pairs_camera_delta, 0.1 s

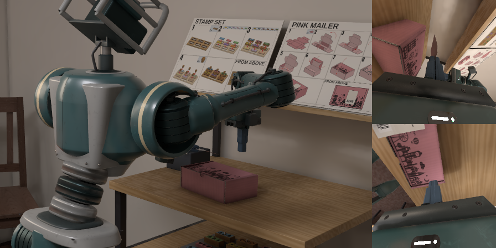R 175 74 1881, -3 98 19, 78 -9 62, 0. L 26 78 1947, 90 13 42, 17 -98 -6, 0. Base. Camera 567, 2 -98 -18

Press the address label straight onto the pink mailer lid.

R: position x=+0 y=+0 z=+0 rotation rx=+0.0 ry=+0.0 rz=-0.1 grip=+1 | L: position x=+26 y=+14 z=-30 rotation rx=+0.0 ry=+0.5 rz=-0.1 grip=-1 | base forward=+0 left=+0 turn_left=+0.0
